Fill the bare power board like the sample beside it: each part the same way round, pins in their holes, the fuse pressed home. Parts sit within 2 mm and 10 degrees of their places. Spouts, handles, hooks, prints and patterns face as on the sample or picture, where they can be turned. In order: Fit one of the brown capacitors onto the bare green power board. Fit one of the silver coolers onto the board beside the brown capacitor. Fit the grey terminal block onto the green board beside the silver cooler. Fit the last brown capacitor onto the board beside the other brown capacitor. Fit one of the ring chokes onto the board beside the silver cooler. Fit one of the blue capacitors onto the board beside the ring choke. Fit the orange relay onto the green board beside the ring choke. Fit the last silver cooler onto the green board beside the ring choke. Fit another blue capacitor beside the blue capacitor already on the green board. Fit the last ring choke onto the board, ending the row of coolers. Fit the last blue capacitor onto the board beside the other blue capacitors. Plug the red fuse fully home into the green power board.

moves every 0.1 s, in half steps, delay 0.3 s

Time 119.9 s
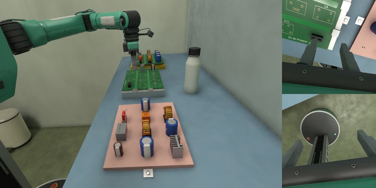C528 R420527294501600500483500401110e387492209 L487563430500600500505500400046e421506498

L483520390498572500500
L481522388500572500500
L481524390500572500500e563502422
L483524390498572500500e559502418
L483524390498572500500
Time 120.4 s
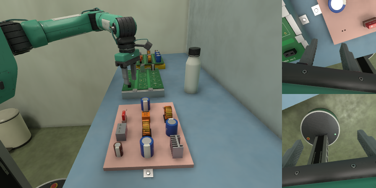C528 R420527294501600500483500401110e387492209 L483568401499600501443500418046e437505484

L483528392500570498500
L485530392500570498500
L485532400500562500500
L485536408500548500500
L488536428498530500500e524520428
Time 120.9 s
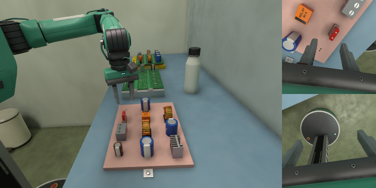C528 R420527294501600500483500401110e387491209 L479576372500600501405500470046e452507462

L492536454498514500500e514516452
L494526478
L496512494
hold
L498498502
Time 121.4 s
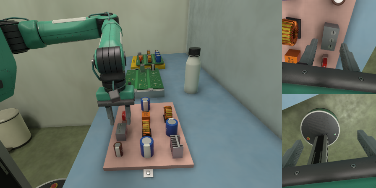C528 R419528293501600501483501401110e387491209 L477585353499600501400499501046e460511443

hold
hold
hold
L498500506
hold
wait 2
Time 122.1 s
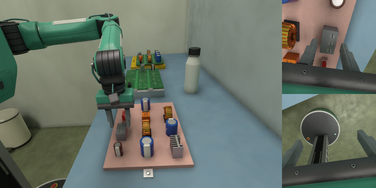C528 R419527293501600501483501401110e387492209 L477586352499600501400499500046e460512442

L498514500
L500526500
L500532500
L500526502
L498518502
L498510502500500500460
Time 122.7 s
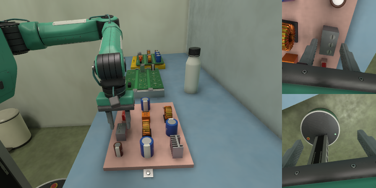C528 R419527293501600501483501401110e387492209 L477589353499600501400499500046e460514442

L498504502500500500460
L498500502500500498462
hold
L498498502500500500500
L498486502
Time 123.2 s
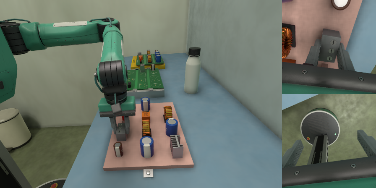C528 R419527294501600500483501401110e387492209 L477593353499600501400499500032e460516441

L498468504
L498450510
L496440522500494500500
L498434550500474500500
L495438578500452500500
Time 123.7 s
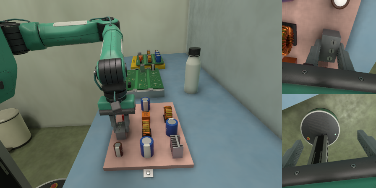C528 R420528293501600501483501401110e387492209 L477591353500600501400500500031e460515442

L497450598500438500500
L497462610500430500500e457476592
L497472612500426502500
L495478612500424500500
L495484614500422500500
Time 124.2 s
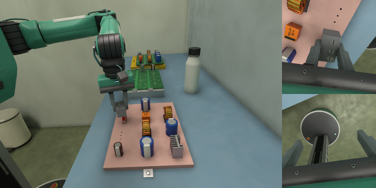C528 R419527293501600501483501401110e387492209 L476576367500600501404500471031e455508457

L497488616500422500500
L497492614500424500500
L497494614500424500500e430504574
L497496614500424502500e428504568
L497496616500422502500e426504562
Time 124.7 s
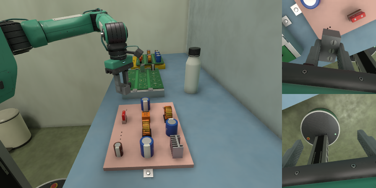C528 R419527294501600501483501401110e387492209 L476571397500600500445500417031e439506482

L495498614502422500500
L495498614502422500500
L497500612502424500500
L497502612500424500500
L497504612500424500500
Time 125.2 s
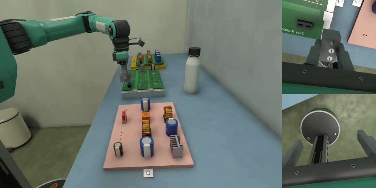C528 R420527294501600500483501401110e387492209 L475570427499600500512500401031e419508500

L495506612500424500500
L495508612502424500500
L497508614502422500500
L497512612500422500500
L495518608500428500500
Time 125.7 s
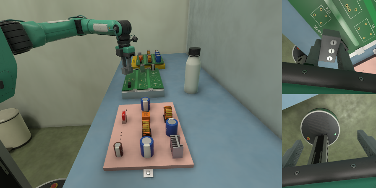C528 R420527294501600500483501401110e387492209 L475571457499600499573500432031e399512511

L495526598502442500500
L497530586502458500500
L498534560500478500500
L500532532500492500500
L498520510
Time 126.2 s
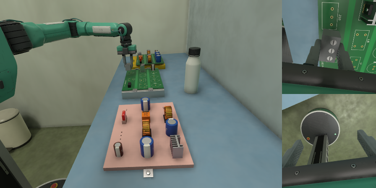C528 R420527294501600500483500401110e387492209 L474576485499600500599501490031e386515515

L498506500
hold
hold
hold
hold
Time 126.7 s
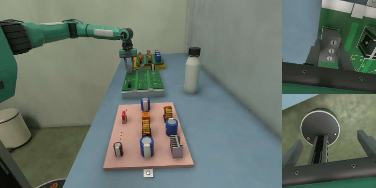C528 R420527294501600500483500401110e387492209 L474583494499600500600501500031e385516515

L498496496
hold
L498496496
hold
hold
hold
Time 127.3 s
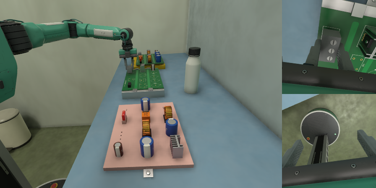C528 R420527294501600500483500401110e387492209 L474583494499600500600501500031e385516515

hold
L498500498500502500500
L498504498
L498508498
L496508498
L496508498
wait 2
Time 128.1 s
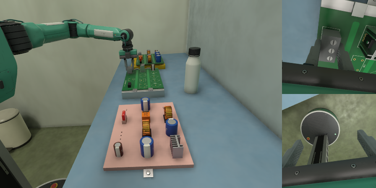C528 R420527294501600500483500401110e387492209 L474584494499600500600501499031e385516515

hold
L498498498500500500513
hold
hold
L498498498
L498490498
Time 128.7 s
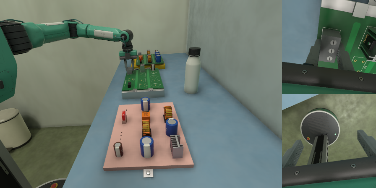C528 R420527294501600500483500401110e387492209 L474586494499600500600501499042e385516515

L498476498
L498460494
L496450484
L496448460
L498452430500502500500
L499460408500504500500
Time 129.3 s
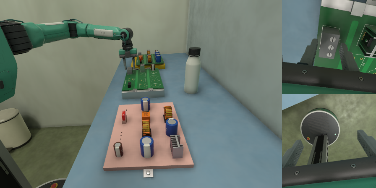C528 R420527294501600500483500401110e387492209 L474582493499600500600501499044e385515515

L499470394500506500500
Re502504500 L499480390500506500500e550486484
L499488390500506500500e558482480
L499488390500506500494
L497496390
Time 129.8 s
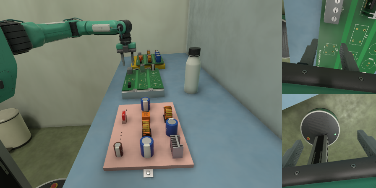C528 R420527294501600500483500401110e387492209 L474572478499600500600501498044e390514514

L499498388500506500500
L499500388500506500500
L499500388498506500500e576480457
Re498494500 L499502388498504500500e576482453
L499502390498506500500e578486447
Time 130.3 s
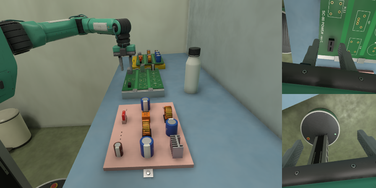C528 R420527294501600500483500401110e388492209 L475569447499600501600501492038e406511508

L499506392500506500500e578492443
L499506390500506500500e580492433
L499506388e578490427
L499506390498504500500
L499508392498506500500
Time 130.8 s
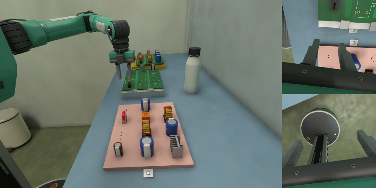C528 R419527294501600500483500401110e387491209 L475571418499600501599501487038e425507495

L499508390500506500500
L499508390500506498500
L499508392498506498500e557498406
L499510392498506500500
L499512392500506500500
